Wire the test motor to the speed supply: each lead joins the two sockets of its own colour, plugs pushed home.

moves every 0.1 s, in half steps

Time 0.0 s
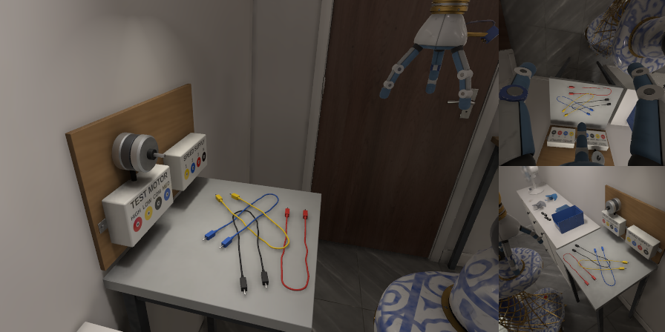C525 R593530408500600500441500419142t500418647i571541647m429541647e619483333

hold
R493504502498504499500t500506500i495497500m505497500
R486510504497512500500t500512500i490494500m510494500
R474518509494522498500t500511500i490494500m510494500
R463524513491530498500t500509499i491495499m509495499
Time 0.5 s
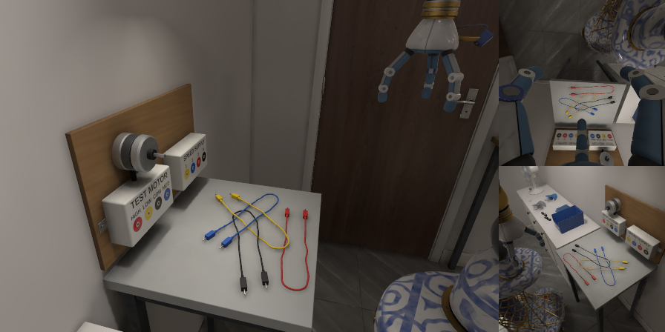C525 R590532409501600498435499424126t500429647i561535647m439535647e615483335

R453530515491536498500t500506500i491495500m509495500
R450534515490540499500t500505500i490495500m510495500
R450536515489542498500t500506500i490494500m510494500
R447536518487542499500t500507500i490494500m510494500
R446536517489542501500t500508500i490494500m510494500
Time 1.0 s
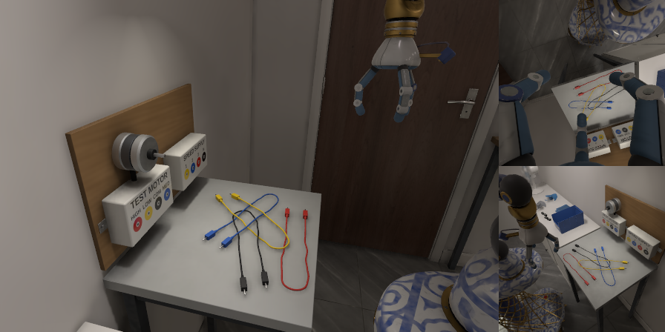C525 R576541413500599486411494456094t500440647i546526647m454526647e601482343

R447536515489542504500t500508500i490494500m510494500
R450536515489542504500t500508500i490494500m510494500
R450534518490542505500t500508500i490494500m510494500
R449534516490542505500t500508500i489494500m511494500
R450534515490542505500t500511500i489494500m511494500
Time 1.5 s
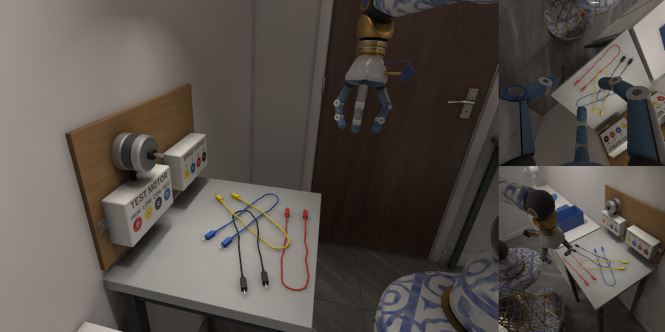C525 R562550417490597479401488493062t500453647i530518647m470518647e590484352

R449536516491542508500t500512500i489494500m511494500
R447536515491542508500t500512500i489494500m511494500
R450536515492542509500t500512500i495497500m505497500
R450536515492544509500t500513500i495497500m505497500
R450534515492544509500t500513500
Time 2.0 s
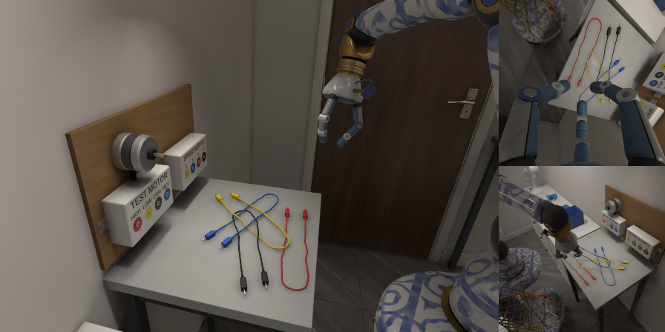C525 R548560421475594477407483532032t500473647i519511647m481511647e582487357

R448534514494542510500t500505498i491494496m509494496
R448536514495542512500t500515492i478487487m522487487
R451536513496542510500t500505499i495497498m505497498
R451536513496542510500t500499503i508505504m492505504
R448534514498542511500t500494504
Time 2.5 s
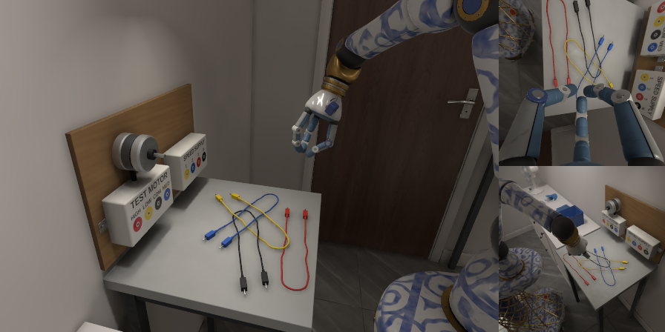C525 R534570425460590485427478565016t500481646i513507645m487507645e578489359

R448534514498544511500e484504494
R451534513499542513500e484504491
R450536512499542513500
R450536512501542511500
R450536512502542513500
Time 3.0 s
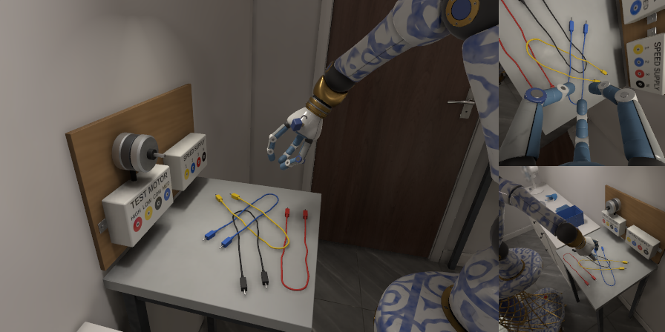C525 R520579429448585502459474587025t500479646i518510647m482510647e574491358

R450534512502542513500
R450536512504542511500
R450536512506544511500
R448538511506544511500
R450538512506542511500
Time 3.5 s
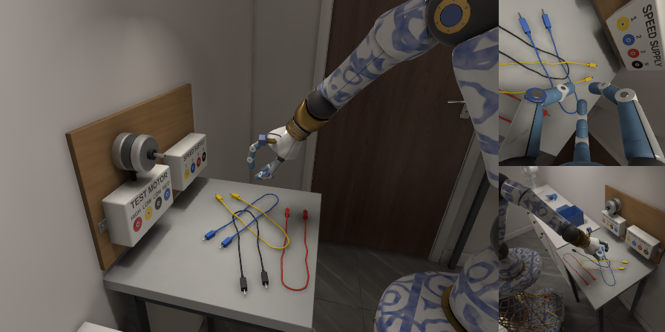C525 R506588434445579525498469595025t500479646i518510647m482510647e568493356

R450540512508542509500
R450538512509542511500e458520493
R451540510511542509500
R453544512509542508500
R457544513509542505500
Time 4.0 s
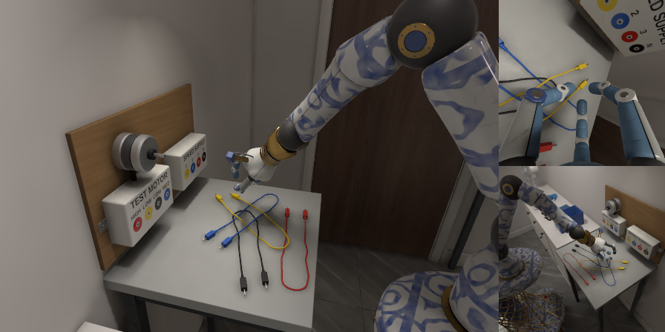C525 R494599438452573550536465586025t500479646i518510647m482510647e556499354

R460542513510540506500
R463538513510534506500
R465538512512528505500
R475536513509520502500
R484532510504510501500
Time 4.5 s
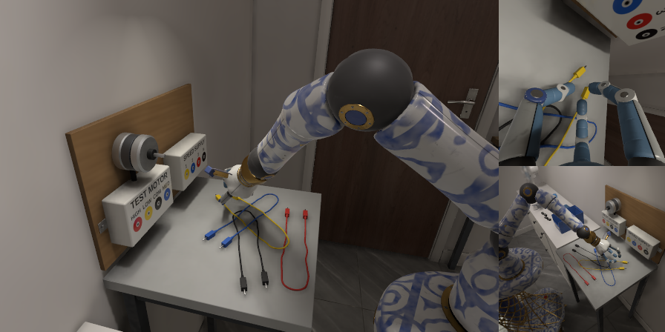C525 R486610442465567565558461572025t500479646i518510647m482510647e536516343

R492520506503504500500
R497508503
hold
hold
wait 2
R497500503
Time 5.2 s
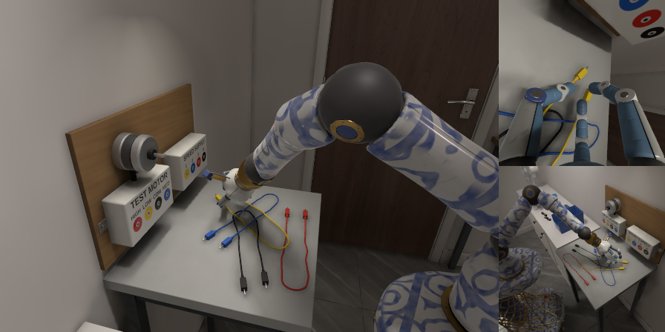C525 R485612442466567566559461571025t500479646i518510647m482510647e533520342

R492502509
R484506518499498502500
R479508527
R475512529
R475516529502498501500
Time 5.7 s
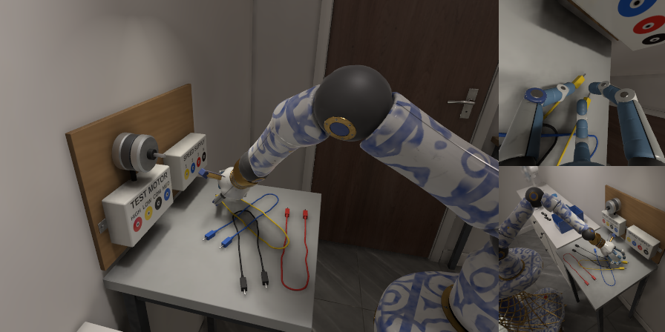C525 R481614447465567565558461571025t500479646i518510647m482510647e533522349

R479520524
R486522517
R491520511
R496516505
R499510502
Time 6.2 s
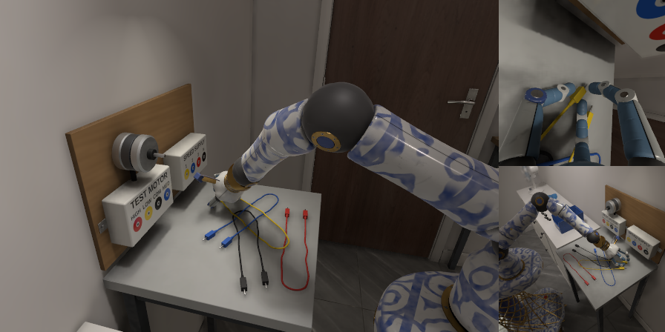C525 R477618451464566565558461572025t500480646i518510647m482510647e530528353

Rt500499501
hold
R502502501t500497502
hold
Rt500496502
Rt500496502
hold
Rt500498501m501499500
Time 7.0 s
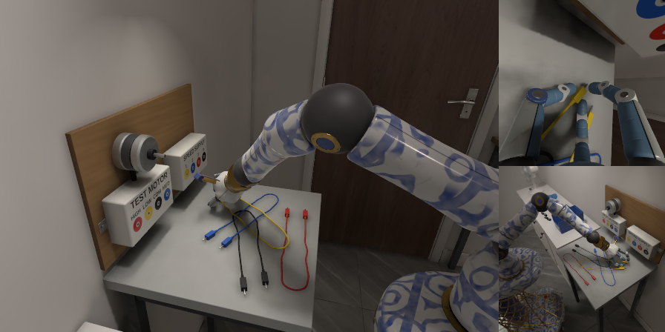C525 R477618451463566565558461572024t500481646i518510647m482511647e530528352

Rt500507501m511493500
Rt500515501
hold
Rt500510499m510493497
Rm514487493
